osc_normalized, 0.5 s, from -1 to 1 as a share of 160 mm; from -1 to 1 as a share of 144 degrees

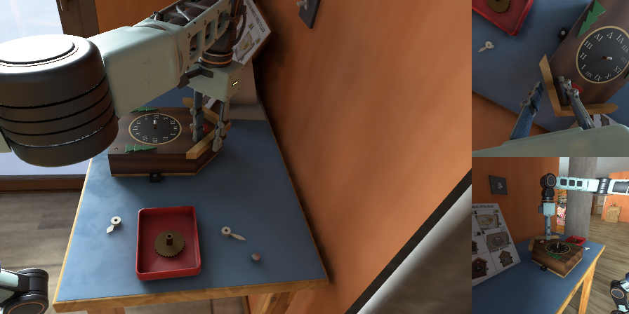R 603 161 92, 0 -1 -100, -65 76 0, 40. Camera 426 -377 540, 32 68 -66, 94 -32 13

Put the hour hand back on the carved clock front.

[-0.007, -0.006, 0.245, 0.000, 0.000, 0.000, 0.42]
